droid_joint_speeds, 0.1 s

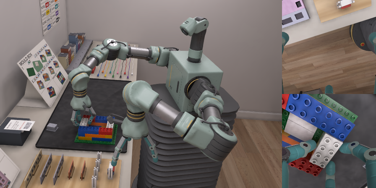R joints 101 3 -110 67 -97 93 -136, 559 18 71, -4 0 -100, 98 -22 -4, 43, tips 0 -34 147, 23 16 145, -22 16 145. L joints 112 74 -89 110 -129 139 -104, 388 420 206, 0 0 -100, 0 -100 0, 142, tips 0 82 147, 71 -41 147, -71 -41 147. Torso joints 257. Base. Camera 556 1134 843, -21 -85 -48, -98 20 8

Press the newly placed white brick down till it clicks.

[0.00, 0.00, 0.00, 0.00, 0.00, 0.00, 0.00, 0.63, 0.000, 0.000, 0.000, 0.000, 0.000, 0.000, 0.000, 0.000, 0.000, 0.00, 0.00, 0.00, 0.00, 0.00, 0.00, 0.00, 0.00, 0.000, 0.000, 0.000, 0.000, 0.000, 0.000, 0.000, 0.000, 0.000, 0.000, 0.000, 0.000, 0.00]
